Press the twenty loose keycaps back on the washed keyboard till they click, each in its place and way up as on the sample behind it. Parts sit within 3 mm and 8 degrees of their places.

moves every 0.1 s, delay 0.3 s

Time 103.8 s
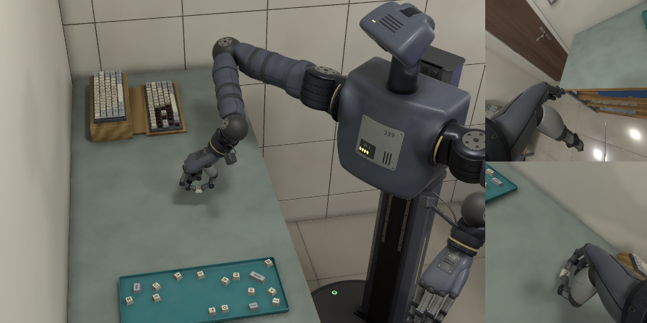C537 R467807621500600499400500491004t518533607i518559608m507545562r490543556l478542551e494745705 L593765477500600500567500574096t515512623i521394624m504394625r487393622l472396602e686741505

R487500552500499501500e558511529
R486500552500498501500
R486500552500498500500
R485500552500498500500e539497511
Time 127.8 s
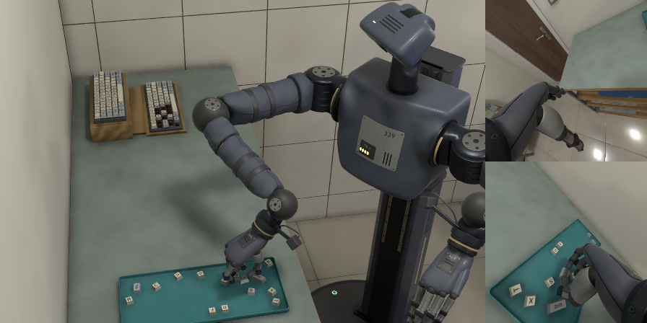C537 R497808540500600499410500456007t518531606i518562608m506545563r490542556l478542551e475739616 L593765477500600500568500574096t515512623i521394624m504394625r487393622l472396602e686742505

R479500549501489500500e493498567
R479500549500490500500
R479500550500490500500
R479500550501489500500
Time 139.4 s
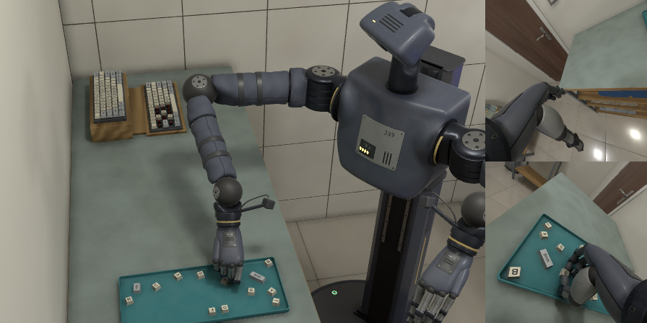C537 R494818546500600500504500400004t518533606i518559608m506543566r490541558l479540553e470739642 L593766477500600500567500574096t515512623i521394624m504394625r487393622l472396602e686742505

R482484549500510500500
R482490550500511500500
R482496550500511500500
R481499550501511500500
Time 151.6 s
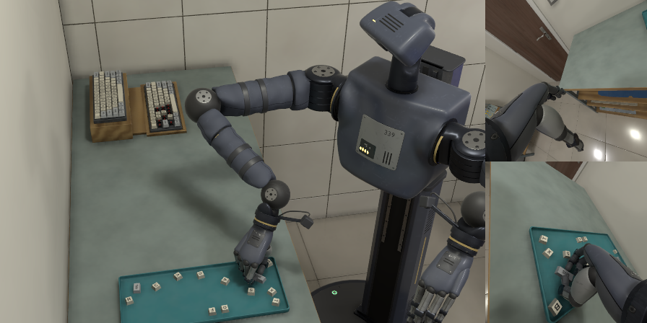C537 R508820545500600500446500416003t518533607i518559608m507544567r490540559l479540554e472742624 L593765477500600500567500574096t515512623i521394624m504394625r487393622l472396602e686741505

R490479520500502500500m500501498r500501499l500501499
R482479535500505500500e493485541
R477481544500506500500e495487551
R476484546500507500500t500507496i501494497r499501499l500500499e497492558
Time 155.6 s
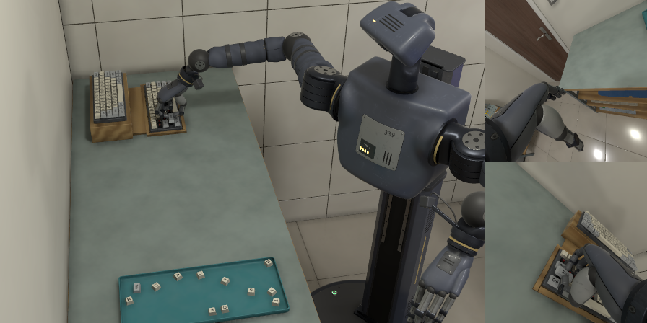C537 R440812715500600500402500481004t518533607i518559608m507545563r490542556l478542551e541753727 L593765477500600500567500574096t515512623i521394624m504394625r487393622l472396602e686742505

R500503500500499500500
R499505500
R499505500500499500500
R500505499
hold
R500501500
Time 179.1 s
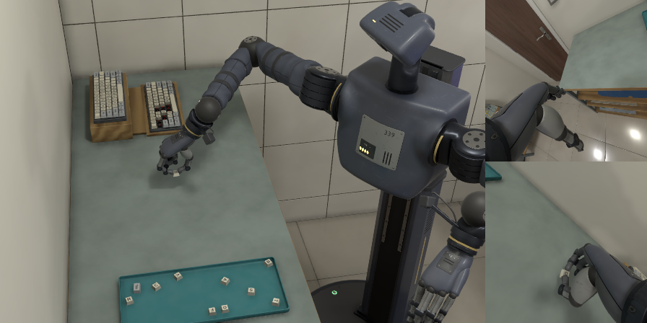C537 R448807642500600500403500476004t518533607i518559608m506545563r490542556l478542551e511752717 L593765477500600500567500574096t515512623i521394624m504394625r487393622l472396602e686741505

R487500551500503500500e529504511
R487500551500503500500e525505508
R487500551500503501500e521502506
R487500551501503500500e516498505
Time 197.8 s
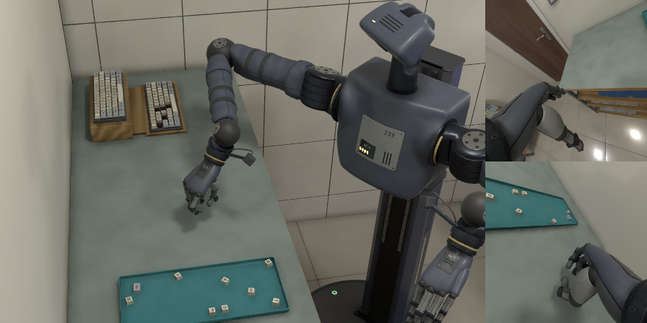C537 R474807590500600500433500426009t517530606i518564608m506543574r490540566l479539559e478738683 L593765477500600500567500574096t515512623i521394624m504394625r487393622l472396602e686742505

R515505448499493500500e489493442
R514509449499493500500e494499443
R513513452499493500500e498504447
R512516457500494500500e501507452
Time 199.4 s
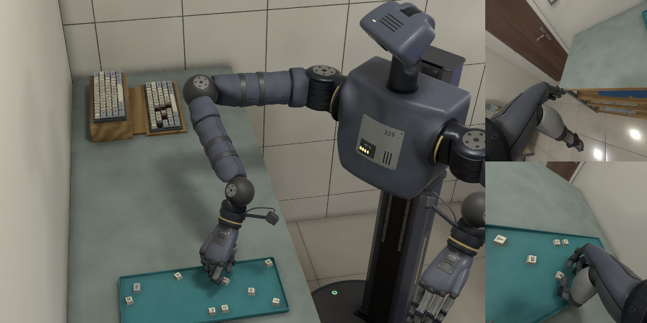C537 R488816542500600500451500413008t517530606i518564608m506543574r490540566l479539559e471738633 L593765477500600500567500574096t515512623i521394624m504394625r487393622l472396602e686741505

R500504500
hold
hold
Rt500504500i500495500
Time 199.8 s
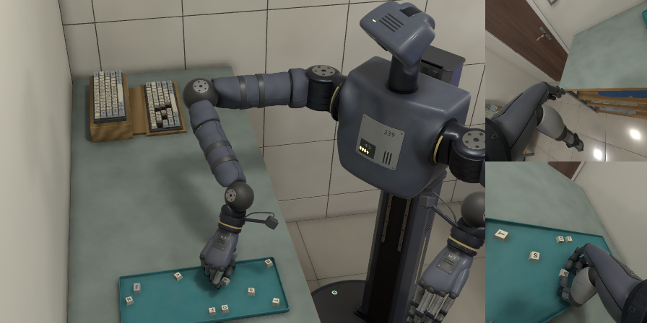C537 R488820542501600500451500413008t517530606i518564608m506543574r490540566l479539559e471740633 L593765477500600500567500574096t515512623i521394624m504394625r487393622l472396602e686741505

Rt500505500
Ri501494500
Ri501494500
Rt500499499i500497498
Rt501502497i501496496m500500498r500500498l500501498
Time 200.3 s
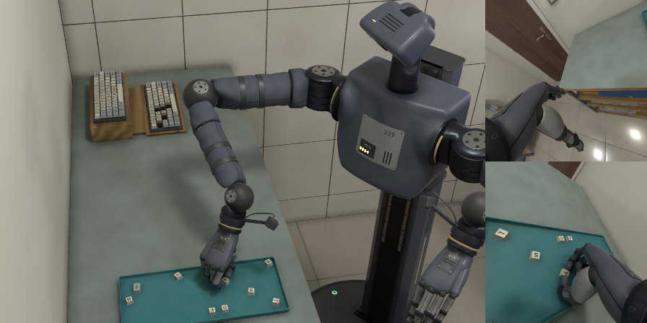C537 R488820542500600500451500413003t517533607i518560609m506543574r490540566l479539559e471740633 L593765477500600500567500574096t515512623i521394624m504394625r487393622l472396602e686741505

Rt501505496i501495495m500500497r500500497l501500497
Ri501495497m500500497r500500497l501500497
Rt500506497i501493497m500500497r500500497l501500498
Rm500500497r500500497l500500498
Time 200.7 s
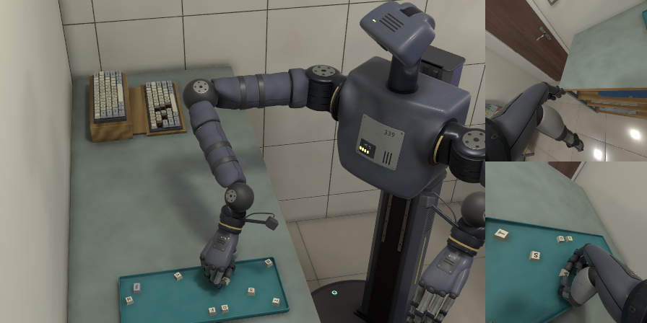C537 R488820542500600500451500413004t518532606i518559608m506543573r490540565l479539558e471740633 L593765477500600500567500574096t515512623i521394624m504394625r487393622l472396602e686741505

Rm500500497r500500497l500500498
R500498500
R500491502m500500497r500501497l500501498
R498484506500502500500
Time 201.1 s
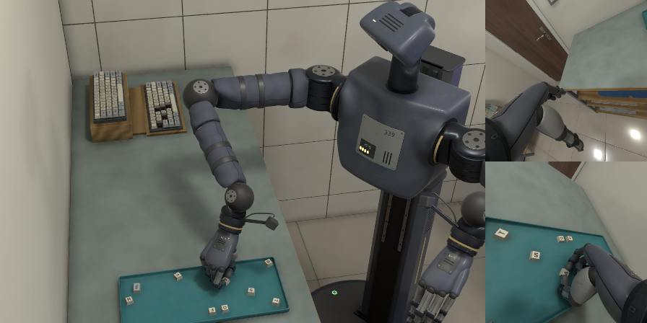C537 R488820542500600500451500413003t518533606i518559608m507543569r490540561l479539555e471740633 L593765477500600500567500574096t515512623i521394624m504394625r487393622l472396602e686741505

R492480519500508500500t499506497m500500497r500501498l500501498
R486480534500513500500e498488531
R483481542500516500500m500501498r500501499l500501499
R482484545500518500500
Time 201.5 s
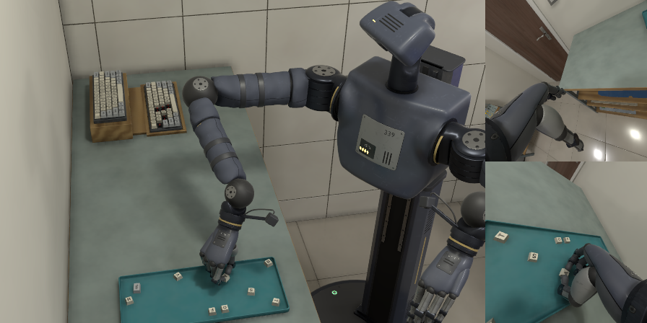C537 R487815544500600500449500414003t518533606i518559608m507543565r490541558l479540553e470737637 L593766477500600500567500574096t515512623i521394624m504394625r487393622l472396602e686741505

R481489545500519500500
R481495545501518500500m500501499r499501499l500501499
R481498545501518500500
R481499546500518500500e509501539
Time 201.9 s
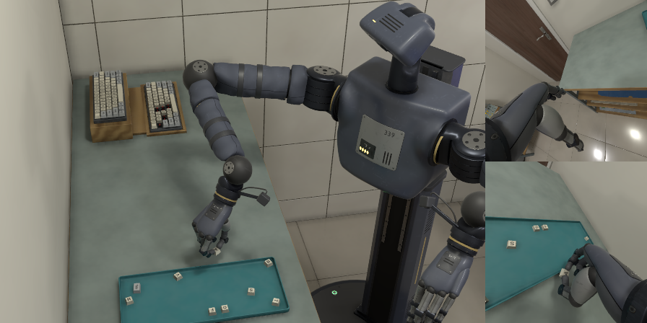C537 R479808562500600499429499430004t518533606i518559608m507544563r490542557l478541552e470735655 L593765477500600500567500574096t515512623i521394624m504394625r487393622l472396602e686741505

R482500546500518500500e511502538
R482500545501518500500
R482501545501519500500
R481500545501519500500
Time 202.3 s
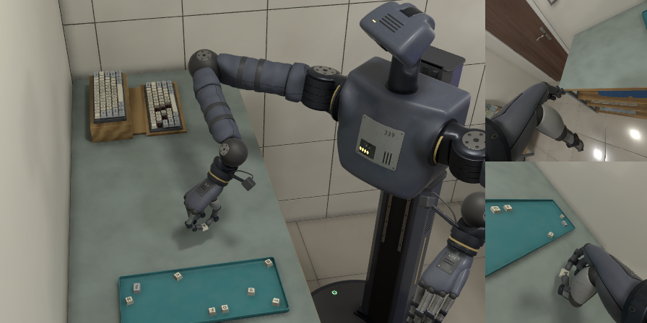C537 R471807582500600499412499452004t518533606i518559608m507545562r490542556l478542551e474737673 L593765477500600500567500574096t515512623i521394624m504394625r487393622l472396602e686741505

R482500545501518500500
R483500545500518500500
R484500546500518500500
R485500546501518500500
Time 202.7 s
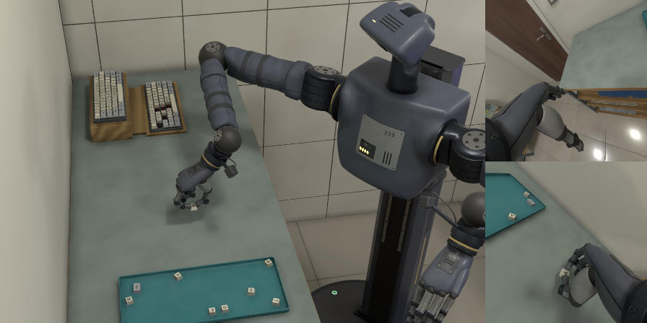C537 R463807602500600499402500478004t518533606i518559608m507545562r490542556l478542551e482740689 L593765477500600500567500574096t515512623i521394624m504394625r487393622l472396602e686741505

R485500546501518500500
R485500546500518500500e525509525
R486500547500518500500e526512524
R488500547501518500500
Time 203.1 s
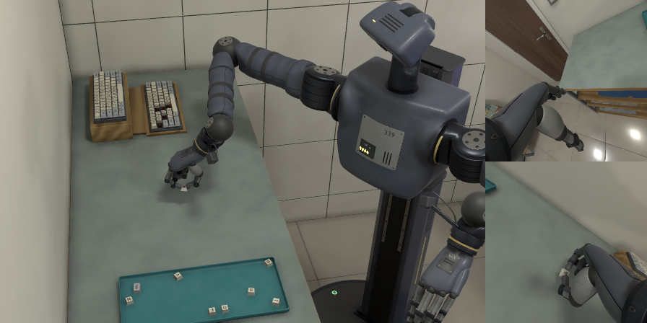C537 R456807623500600499400500506004t518533606i518559608m507545562r490542556l478542551e492744703 L593765477500600500567500574096t515512623i521394624m504394625r487393622l472396602e686741505

R488500547501518501500
R489500547501518501500
R489500547500518500500
R490500547500518500500e520508511
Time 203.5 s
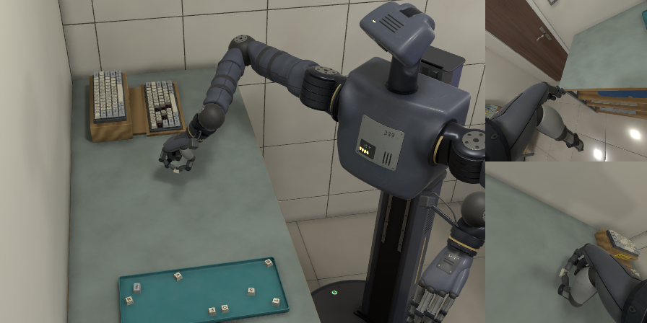C537 R450807644500600499406500533004t518533606i518559608m507545562r490542556l478542551e503748712 L593765477500600500567500574096t515512623i521394624m504394625r487393622l472396602e686742505

R490500548501519500500
R491500548500518500500
R491500547500518500500
R491500547501518500500e511503505
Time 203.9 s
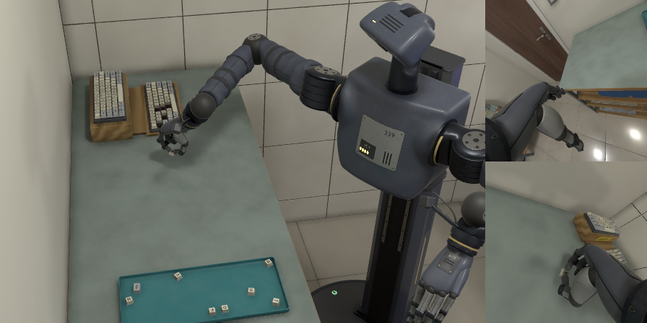C537 R446807665500600499418500558004t518533606i518559608m507545562r490542556l478542551e512751718 L593765477500600500567500574096t515512623i521394624m504394625r487393622l472396602e686742505

R491501548501518500500e510505504
R490502548500518500500e508505503
R490504547500518500500
R491506547501518501500
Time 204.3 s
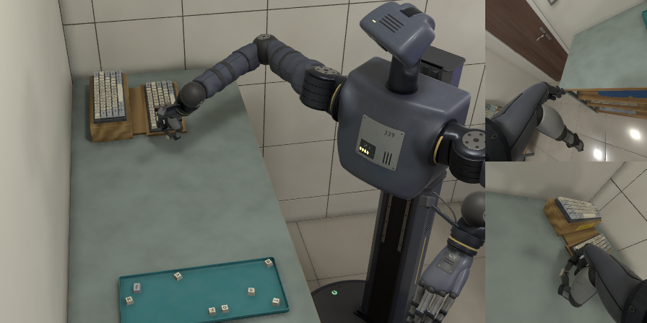C537 R442807686500600500437500578004t518533606i518559608m507545562r490542556l478542551e518752721 L593765477500600500567500574096t515512623i521394624m504394625r487393622l472396602e686742505

R492509545501517501500
R492510541501516500500
R494508531500512500500
R496505520500508500500
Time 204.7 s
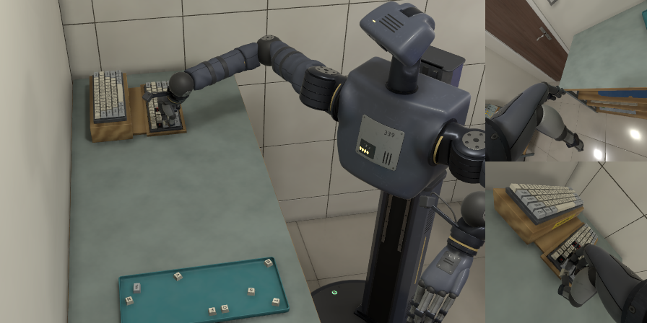C537 R437809707499600500461500592004t518533606i518559608m507545562r490542556l478542551e519753721 L593765477500600500567500574096t515512623i521394624m504394625r487393622l472396602e686742505

R498502509e499503499
R500500502
hold
R500500500
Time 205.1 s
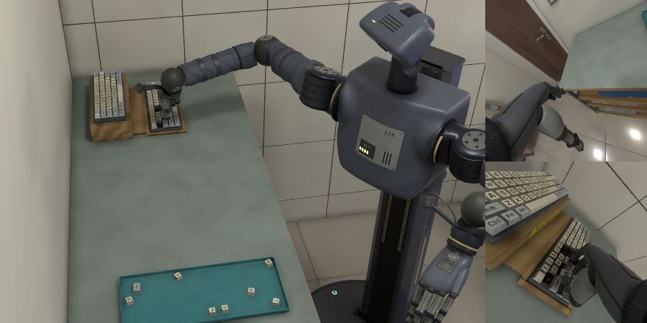C537 R435812719500600499476501597004t518533606i518559608m507545562r490542556l478542551e518753720 L593765477500600500567500574096t515512623i521394624m504394625r487393622l472396602e686742505

hold
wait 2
R499501499500503500500
R498503500501506500500
R498505500
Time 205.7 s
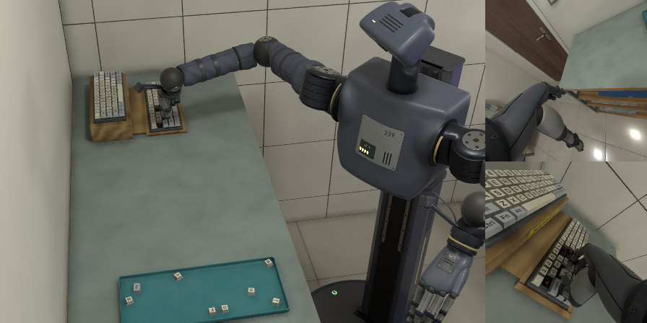C537 R435812719500600500476500597004t518533606i518559608m507545562r490542556l478542551e518753720 L593765477500600500567500574096t515512623i521394624m504394625r487393622l472396602e686742505

R499506500500502500500
R500505500
R500503500
R500502500
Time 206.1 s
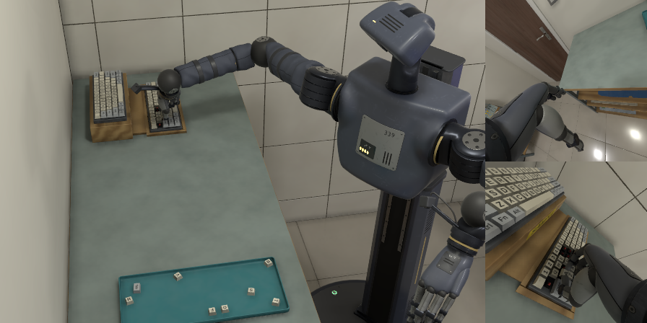C537 R434814719500600501482499598004t518533606i518559608m507545562r490542556l478542551e515753719 L592765477500600500567500574096t515512623i521394624m504394625r487393622l472396602e686742505

Rt501505497i501495498
Rt500502499i500498499
Rt500499500i500501500
Rt500498501i500502500
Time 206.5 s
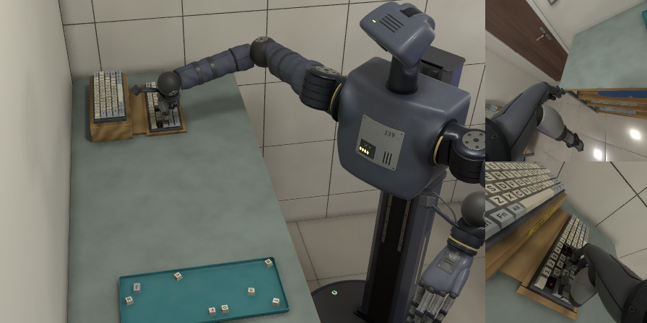C537 R434815719500600500482500598004t518533606i518559608m507545562r490542556l478542551e515753719 L593765477500600500567500574096t515512623i521394624m504394625r487393622l472396602e686742505

Rt500498500
Rt500499500i500502500m500499505r500498503l500499501
hold
Rt500501500m500499507r500499506l501497503
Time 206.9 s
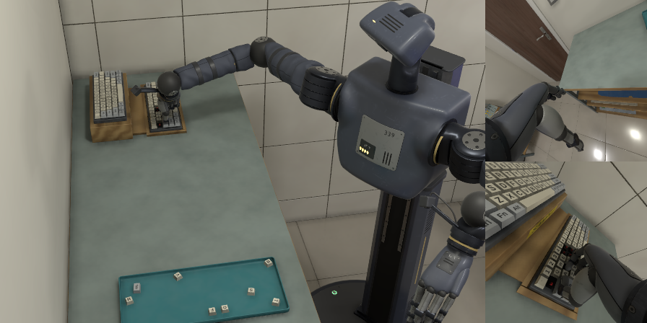C537 R434815719500600500482500598006t518532607i518561608m507545562r490542556l478542551e515753719 L593765477500600500567500574096t515512623i521394624m504394625r487393622l472396602e686742505

Rm500500506l501498505
Rm500500505r500500503l501499503
Rm500500503r500500502l500500502
R500499499m500500502r500500502l500500502
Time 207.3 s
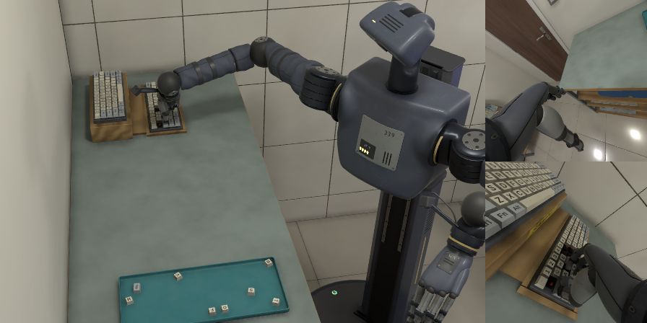C537 R434815719500600500482500598007t518531607i518562608m507544569r490540561l478540553e515753719 L593765477500600500567500574096t515512623i521394624m504394625r487393622l472396602e686742505

R500492498r500500502
R500484493500498500500r500500502l501500502
R501484478500493500500l501500502
R501487462500488500500t500498500i500502500r500500501
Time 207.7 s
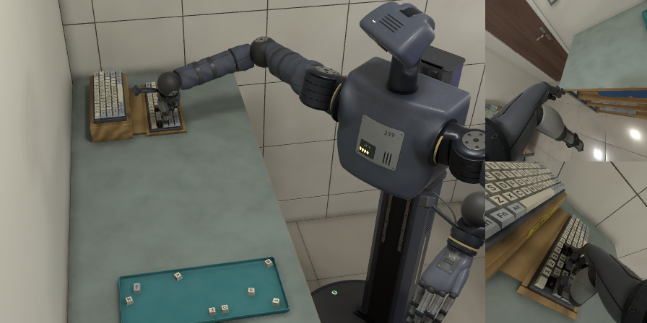C537 R434815719500600500482500598006t518532607i518562608m507544573r490540564l478539557e515753719 L593765477500600500567500574096t515512623i521394624m504394625r487393622l472396602e686742505

R501490452500485500500l500500501e494499497
R501493448500484500500e492499496
R501496448500484500500e490498495
R502498448500484500500e486498492
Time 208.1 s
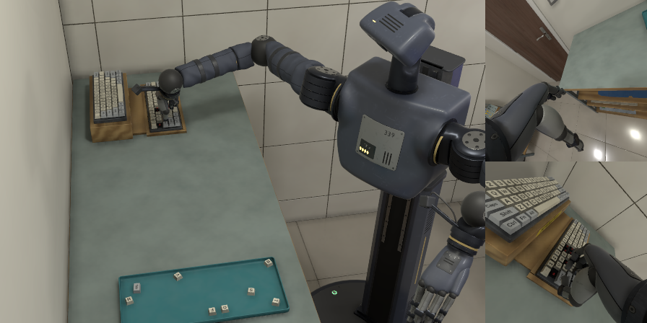C537 R435808704499600500467499594008t518531606i518564608m507544574r490540566l479539559e514752719 L593765477500600500567500574096t515512623i521394624m504394625r487393622l472396602e686742505

R502499447499483500500
R502500447499483499500
R501500448500484499500
R501500447500484500500
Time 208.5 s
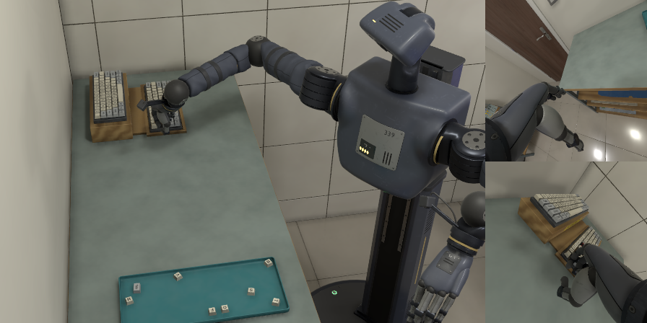C537 R435807684499600501447499585009t518530606i518564608m507544574r490540566l478539559e508751716 L593765477500600500567500574096t515512623i521394624m504394625r487393622l472396602e686741505

R502500447499483500500
R503499448499483500500
R504500448500484500500
R505500448500484500500
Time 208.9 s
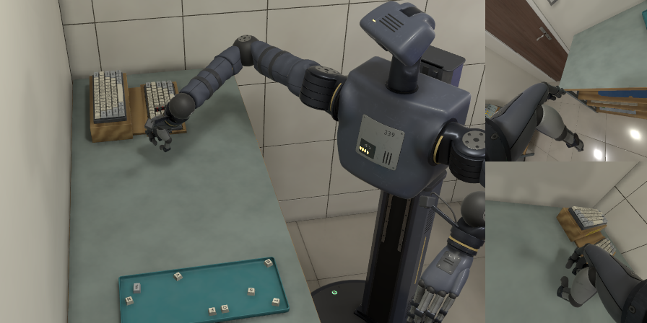C537 R436807660499600501428499569009t518530606i518564608m507544574r490540566l478539559e498746708 L593765477500600500567500574096t515512623i521394624m504394625r487393622l472396602e686741505

R506500448499483500500
R507500448499483500500
R508499448500484500500
R508499448500484500500
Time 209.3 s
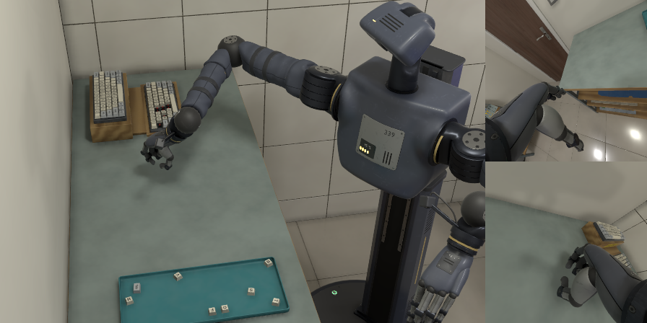C537 R438807637499600500413499548009t518530606i518564608m507544574r490540566l478539559e488742698 L593765477500600500567500574096t515512623i521394624m504394625r487393622l472396602e686741505

R509500448499483500500e482490467 Le500501500
R510500449499483500500e484489466
R511499450500484500500
R512499450500484500500
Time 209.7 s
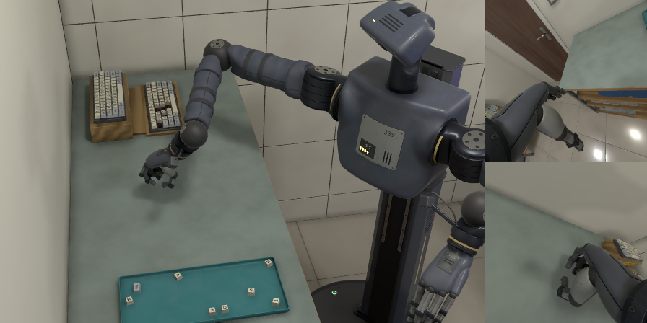C537 R441807614499600500403499525009t518530606i518564608m507544574r490540566l478539559e478738684 L593765477500600500567500574096t515512623i521394624m504394625r487393622l472396602e686742505

R513499449499483500500
R513500449499483500500
R513501449500484500500e492495462
R512503450500484500500e495493460
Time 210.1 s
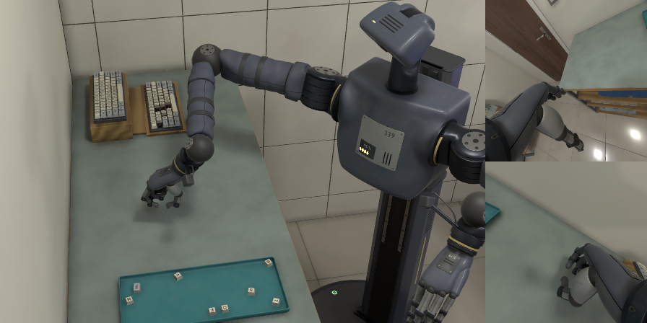C537 R446807591499600500400499500009t518530606i518564608m507544574r490540566l478539559e473735668 L593765477500600500567500574096t515512623i521394624m504394625r487393622l472396602e686742505

R512506450499484500500 Le500500500
R512510451500484500500
R512513454500485500500
R510516460499487500500
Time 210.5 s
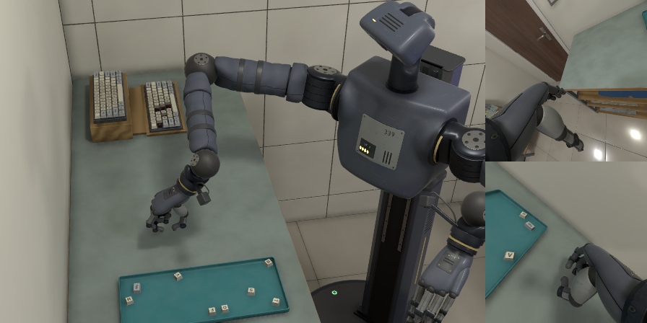C537 R452808569500600500403500475009t518530606i518564608m507544574r490540566l478539559e470733650 L593766477500600500567500574096t515512623i521394624m504394625r487393622l472396602e686742505

R507512470499490500500
R504508481499493500500
R502504491
hold
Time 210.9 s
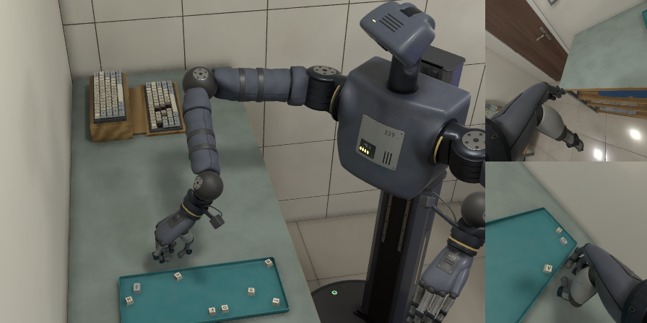C537 R457814548500600500412500453009t518530606i518564608m507544574r490540566l478539559e470736635 L593766477500600500567500574096t515512623i521394624m504394625r487393622l472396602e686742505

R500500500
R500500500500500500500
hold
hold
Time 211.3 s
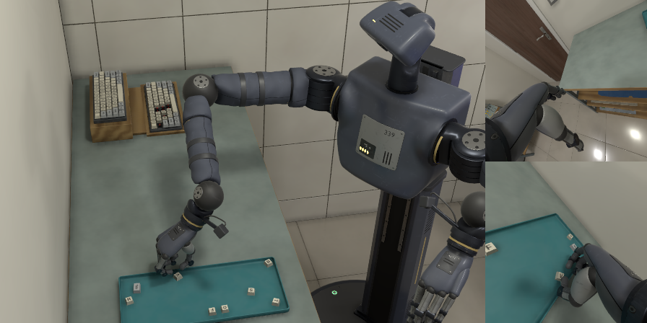C537 R457815546500600499413500451009t518530606i518564608m507544574r490540566l478539559e471737634 L593765477500600500567500574096t515512623i521394624m504394625r487393622l472396602e686742505

R501504501
R501509501501500500500
R501511500
R500509500
R500506500
R500504500
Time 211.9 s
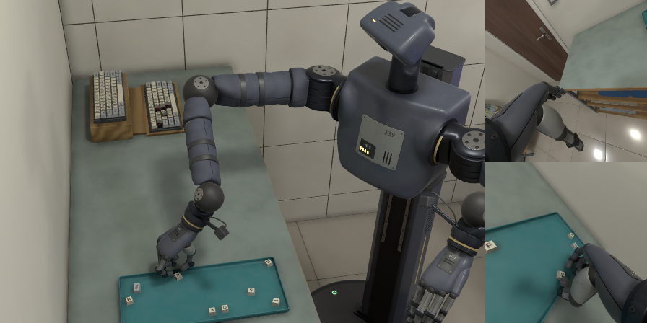C537 R458818546500600500413500451009t518530606i518564608m507544574r490540566l478539559e471738633 L593765477500600500567500574096t515512623i521394624m504394625r487393622l472396602e686742505

hold
hold
Rt500504500i500495500
Rt500505500
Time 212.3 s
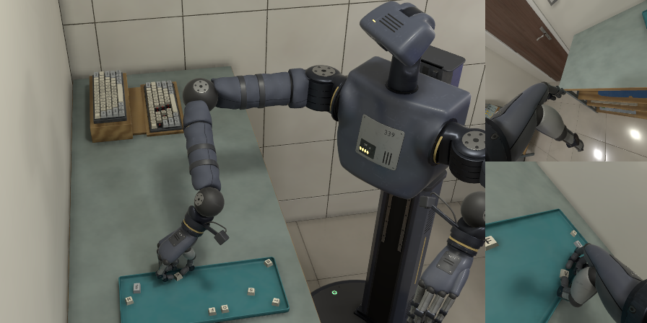C537 R458820546500600500413500451009t518530606i518564608m507544574r490540566l478539559e471740632 L593765477500600500567500574096t515512623i521394624m504394625r487393622l472396602e686742505

Ri501494500
Rt500501500
Rt500500499i500497498
Rt500502497i500495496m500500498r500500498l501500498
